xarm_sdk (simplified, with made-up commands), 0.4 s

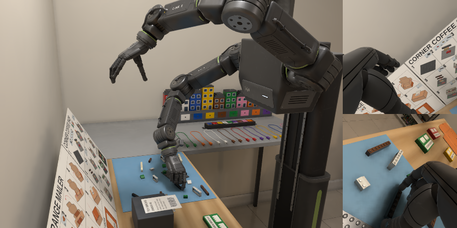R 378 -89 815, 1 0 -100, -24 97 0, 35, tips 12 7 104, 12 71 105, 5 37 62, -9 34 55, -18 33 50. L 568 -22 1250, 0 0 -100, -100 0 0, 81, tips 13 10 103, 18 -89 104, 3 -90 105, -11 -90 102, -24 -88 86. Base. Camera 697 898 1412, -27 -92 -29, -96 27 1
right.set_servo_cartesian([378.4, -88.7, 815.1, -179.9, 0.3, -166.2])
right.set_gripper_position(368)
right.move_thumb(12.4, 6.6, 104.3)
right.move_index(12.3, 71.4, 105.3)
right.move_middle(5.2, 36.8, 62.1)
right.move_ring(-8.5, 33.8, 55.3)
right.move_little(-18.1, 32.8, 49.9)
left.set_servo_cartesian([568.5, -22.1, 1249.7, 179.9, 0.1, -90.0])
left.set_gripper_position(850)
left.move_thumb(12.7, 10.4, 103.3)
left.move_index(17.7, -89.1, 104.2)
left.move_middle(3.3, -89.6, 105.2)
left.move_ring(-10.5, -90.1, 102.1)
left.move_little(-23.7, -87.9, 85.7)
base.move(0.0, 0.0, 0.0)

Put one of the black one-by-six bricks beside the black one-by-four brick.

right.set_servo_cartesian([378.5, -89.0, 814.8, -179.9, 0.3, -166.2])
right.set_gripper_position(158)
right.move_thumb(13.3, 14.6, 104.3)
right.move_index(13.2, 62.5, 105.3)
right.move_middle(5.2, 36.7, 61.6)
right.move_little(-17.5, 32.7, 49.5)
left.set_servo_cartesian([568.6, -22.0, 1249.7, 179.8, 0.1, -90.0])
base.move(0.2, 0.0, 0.0)
